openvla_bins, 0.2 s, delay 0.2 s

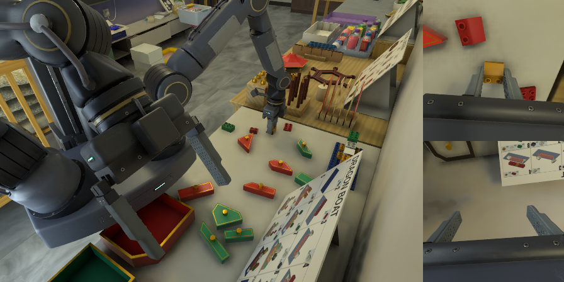R -25 76 314, 54 83 17, 60 -52 61, 110. L 248 -52 1124, 3 78 63, 57 -54 63, 30. Base. Camera 692, -3 -78 -63

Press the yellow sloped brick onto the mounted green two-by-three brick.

128 128 128 128 128 128 255 132 109 109 127 110 113 1 128 128 128
